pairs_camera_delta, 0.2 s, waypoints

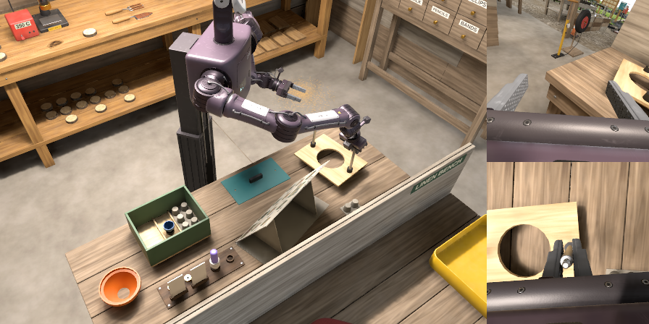R 491 -54 1852, 33 43 84, 66 54 -53, 12. L 301 -350 2205, 91 39 -12, -33 53 -78, 106. Base. Camera 2231, -1 -68 -73

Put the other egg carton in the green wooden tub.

R: position x=+5 y=-31 z=-37 rotation rx=+0.5 ry=+0.9 rz=+1.3 grip=-11 | L: position x=+15 y=-2 z=+9 rotation rx=+0.0 ry=-9.7 rz=-0.6 grip=-19 | base forward=+0 left=+0 turn_left=+0.0
